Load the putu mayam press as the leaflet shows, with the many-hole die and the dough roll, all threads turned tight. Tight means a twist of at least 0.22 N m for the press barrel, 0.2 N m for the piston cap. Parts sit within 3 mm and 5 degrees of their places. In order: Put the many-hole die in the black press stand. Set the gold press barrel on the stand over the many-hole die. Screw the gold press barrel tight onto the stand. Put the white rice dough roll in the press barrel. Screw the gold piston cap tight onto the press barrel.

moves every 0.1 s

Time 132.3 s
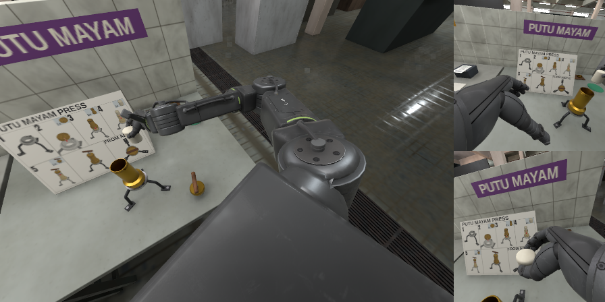C556 R421591329425562477470500595029t512519604i520560605m506560605r491536547l482535543e531570347 L383587246543571556580500439080t513510603i518411604m503410605r489410602l476412586e409538140

R481479442500487500500
R483486448500488500500
R486493455500490501500
R489503466500491501500t501508499r500501500
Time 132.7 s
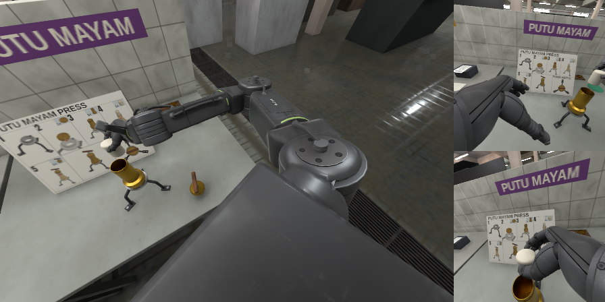C556 R416587313429562468459500591029t512519604i520560605m506560605r491536547l482535543e521570346 L383587246543571556580500439080t513510603i518411604m503410605r489410602l476412586e409538140

R493510476499493500500e487506496
R496510486e493504498
Re497502499
R501502497500499501500
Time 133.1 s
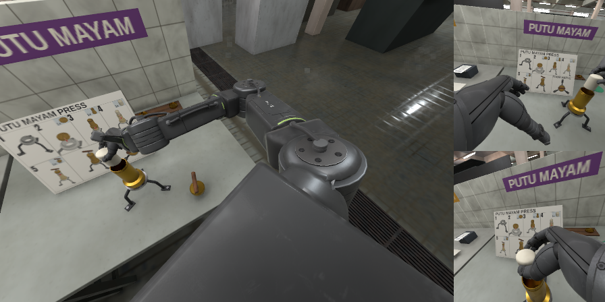C556 R414590308431562464454501589029t512518604i520560605m506560605r491536547l482535543e517571345 L383587246543571556580500439080t513510603i518411604m503410605r489410602l476412586e409538140

R502500499t501507499i500496500m499495500
Rt501506499i500497500m500496500
R502499500500500500500
R502502500t501503500i500498500m500498499r500499501l501499501
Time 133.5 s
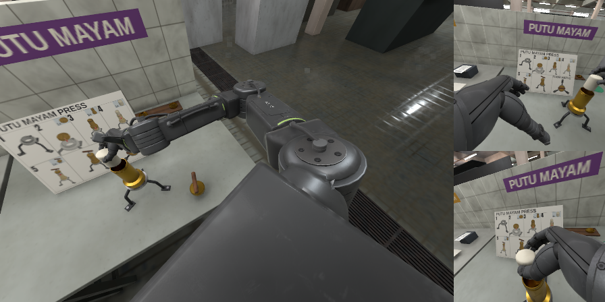C556 R414590308430562464454500589030t512517604i520560605m506560606r491536547l482535543e517572345 L383588246543571556580500439080t513510603i518411604m503410605r489410602l476412586e409538140

R502510500t501502500i500499500r500499502l501499502
R503518500499500500500t501502500r500499503l501499503
R503525500t501502500m500499500r500499503l500499503
R502526500r500499503e504512497
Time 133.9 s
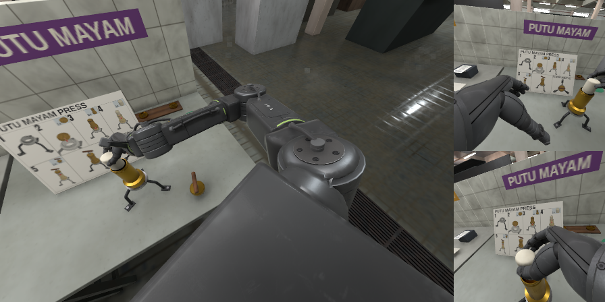C556 R414596308431562463454501589032t513516605i520560605m505560606r491535551l482534546e518574344 L383588246543571556580500439080t513510603i518411604m503410605r489410602l476412586e409538140

R502525500t500502500r500499503l500499502
R502519500i499500500
R502512500t500502500r500500502l500500502
hold
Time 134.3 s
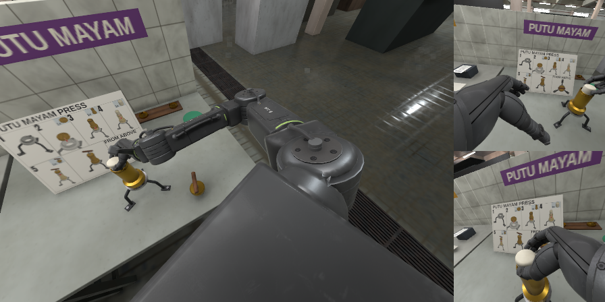C556 R414601308431562463454501589033t512515605i519561606m505561606r491534553l482533548e519577343 L383587246543571556580500439080t513510603i518411604m503410605r489410602l476412586e409538140

Ri500499500
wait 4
Rr500500501
hold
hold
Rt500502500
Rt500501500i500499500m500499500
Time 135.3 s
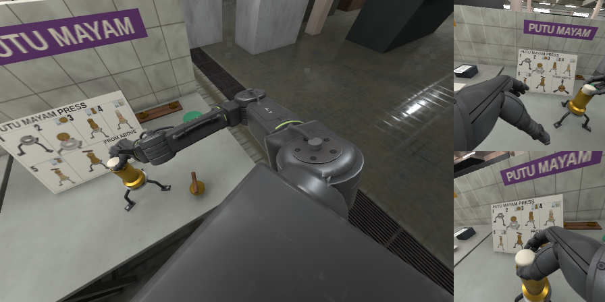C556 R414602308431562463454501589034t512514605i520561606m505561606r491534555l482533549e519578343 L383587246543571556580500439080t513510603i518411604m503410605r489410602l476412586e409538140

Rt500499500i500501500m500501500
Rt500499500i500502500m500502500
Rt500498500i500503500m500503500
Rt500497500i500505500m500504500
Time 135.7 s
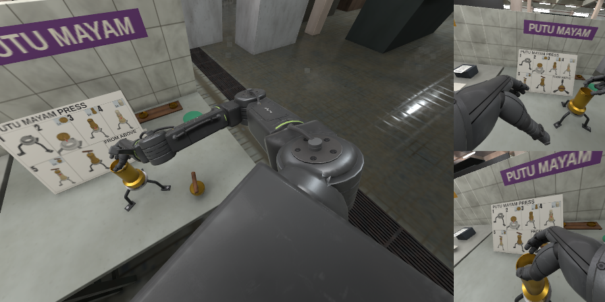C556 R414602308431562463454501589037t512513605i520562606m505563606r491534555l482533549e519578343 L383587246543571556580500439080t513510603i518411604m503410605r489410602l476412586e409538140

Rt500494500i500508500m500508500l500500501
Rt500496499m500506499
hold
Rr500500501l501499500
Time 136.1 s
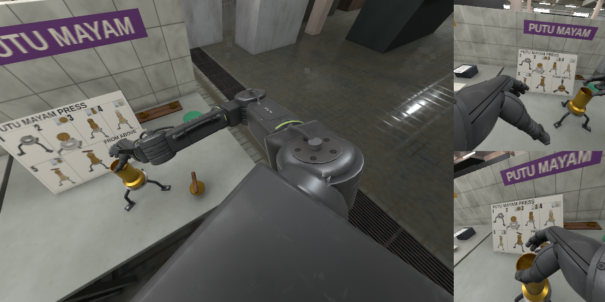C556 R414602308431562463454501589049t512509604i520570606m505570605r491534555l482533550e519577343 L383587246543571556580500439080t513510603i518411604m503410605r489410602l476412586e409538140

R503498501501499500500t501500500
R508492502503496499500
R514488503505493498500
R521491502508488497500
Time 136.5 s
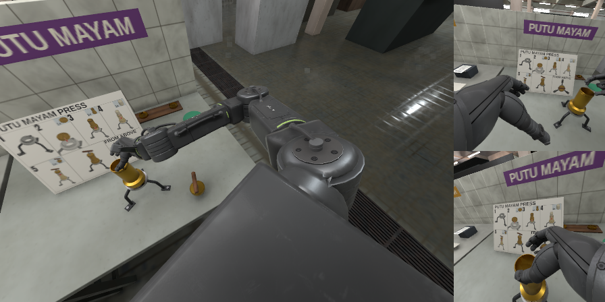C556 R416600309433564462450499587049t513509604i520570606m505570605r492534556l482533550e521576344 L383587246543571556580500439080t513510603i518411604m503410605r489410602l476412586e409538140

R526499501511484496500i500499500
R528505500512481496500
R529508499513480495500
R529510499513479495500e528480506
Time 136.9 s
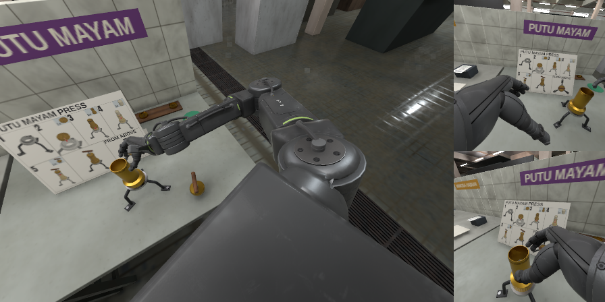C556 R425601308444572459434491575049t513509604i520569606m505570605r492534556l482532550e529571346 L383587246543571556580500439080t513510603i518411604m503410605r489410602l476412586e409538140

R530510498514479495500e526479505
R530511498514479495500
R530511498514479495500
R529511498514479495500
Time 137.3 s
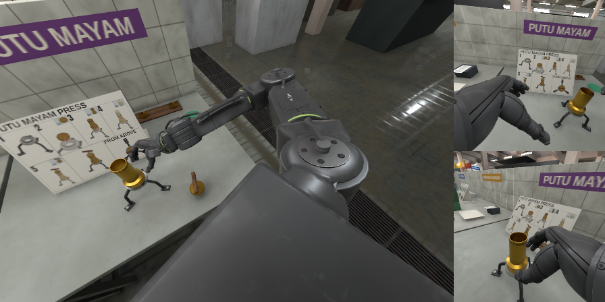C556 R434605308457581460419485557049t513509604i520569606m505570605r492534556l482532550e537565348 L383587246543571556580500439080t513510603i518411604m503410605r489410602l476412586e409538140

R529511498513479495500
R529511497513479495500
R529512497513479495500
R529512497514479495500
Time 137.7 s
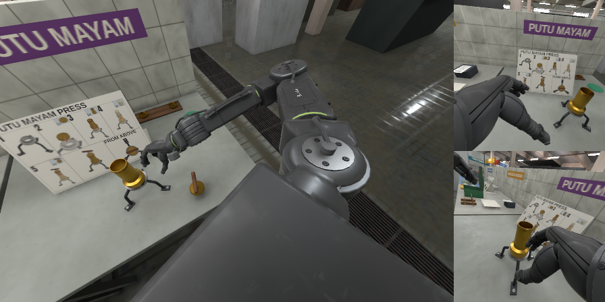C556 R443609307470588464408483535049t513509604i520569606m505570605r492534556l482532550e543560348 L383587246543571556580500439080t513510603i518411604m503410605r489410602l476412586e409538140

R528512497514479495500
R528512496514480495500
R528512496514480495500e509482500
R529513496514479494500
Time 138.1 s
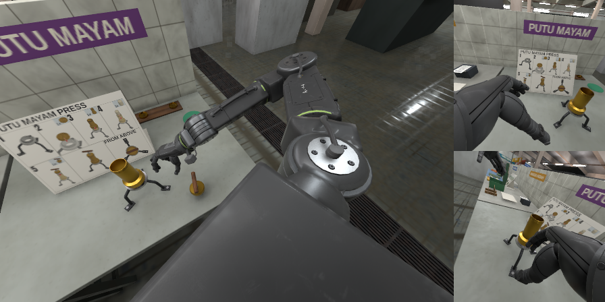C556 R452613306481594472402484511049t513509604i520569606m505570605r492534556l482532550e547555348 L383587246543571556580500439080t513510603i518411604m503410605r489410602l476412586e409538140

R529513496514479494500
R529513496514479494500
R528513496514479495500
R527513496513480495500
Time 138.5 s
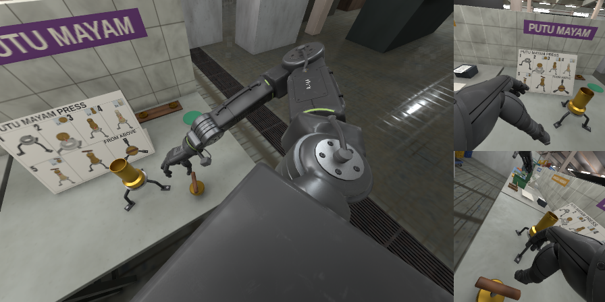C556 R461617306491598484401489487049t513509604i520569606m505570605r492534556l482532550e550551347 L383587246543571556580500439080t513510603i518411604m503410605r489410602l476412586e409538140

R525513496512481495500
R523512497511483495500e504500499
R520511497510485496500
R517510497509487497500
